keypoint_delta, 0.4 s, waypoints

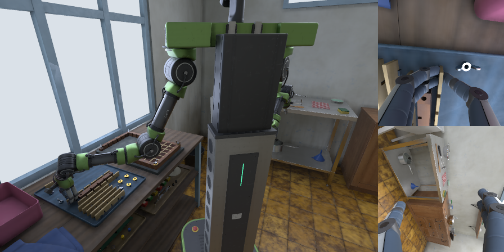R 726 414 1351, 60 28 75, 17 -96 21, 126, tips 0 -75 146, 12 74 147, -12 74 147. L -577 692 706, 0 100 0, -90 0 43, 2, tips 0 9 144, 12 -10 146, -12 -10 146. Base. Camera 721, 0 40 92, 100 1 0

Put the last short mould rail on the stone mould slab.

R500500500i500500500m500500500 L500490500504500498496500502t500492496i500509497m500509496 B500500500
